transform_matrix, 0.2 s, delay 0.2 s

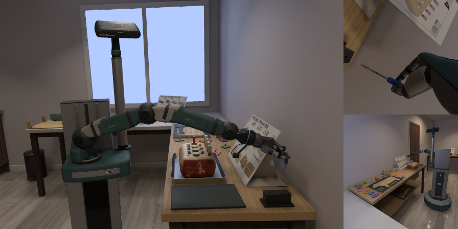R 431 803 200, 82 44 -37, -47 88 0, 2, tips 15 33 125, 16 57 126, 7 44 64. Base. Camera 1243 186 559, -96 19 -19, 20 98 -3
matrix: -0.332 -0.469 0.819 0.431 -0.175 0.883 0.435 0.803 -0.927 0.001 -0.375 0.200; gripper: 0.002; thumb: 0.015 0.033 0.125; index: 0.016 0.057 0.126; middle: 0.007 0.044 0.064
base: 0.000 0.000 0.000

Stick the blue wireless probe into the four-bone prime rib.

matrix: -0.332 -0.469 0.819 0.425 -0.175 0.883 0.435 0.795 -0.927 0.001 -0.375 0.295; gripper: 0.000; thumb: 0.016 0.041 0.122; index: 0.017 0.049 0.123; middle: 0.007 0.045 0.063
